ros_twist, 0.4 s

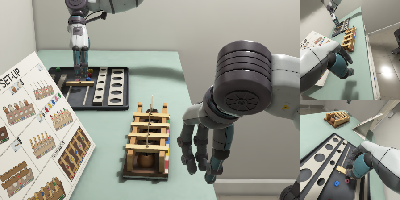R 772 -495 70, 0 1 -100, 23 97 1, 25, tips 21 35 153, 34 80 154, 9 81 155. L 638 349 142, 0 0 -100, -15 99 0, 20, tips 21 -38 153, 30 -78 155, 6 -78 154. Base. Camera 923 974 559, -25 -89 -38, -96 26 2

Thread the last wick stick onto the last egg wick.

right_twist: {linear: {x: 0.002, y: -0.017, z: -0.003}, angular: {x: -0.01, y: 0.00, z: 0.00}}
right_gripper: {position: 0.025}
right_thumb: {thumb_x: 0.000, thumb_y: 0.000, thumb_z: 0.000}
right_index: {index_x: 0.000, index_y: 0.000, index_z: 0.000}
right_middle: {middle_x: 0.000, middle_y: 0.000, middle_z: 0.000}
left_twist: {linear: {x: 0.000, y: 0.000, z: 0.000}, angular: {x: 0.00, y: 0.00, z: 0.00}}
left_gripper: {position: 0.020}
left_thumb: {thumb_x: 0.000, thumb_y: 0.000, thumb_z: 0.000}
left_index: {index_x: 0.000, index_y: 0.000, index_z: 0.000}
left_middle: {middle_x: 0.000, middle_y: 0.000, middle_z: 0.000}
cmd_vel: {linear: {x: 0.000, y: 0.000}, angular: {z: 0.000}}
